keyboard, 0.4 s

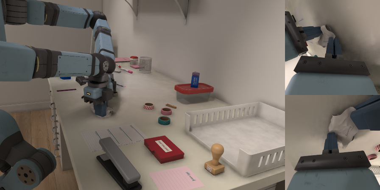R -132 327 764, 6 100 7, 54 -9 84, 0. L -138 324 841, 2 72 -70, -1 70 72, 2. Camera 341, 2 32 95, 100 -6 0

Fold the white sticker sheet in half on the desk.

L> r7 z24
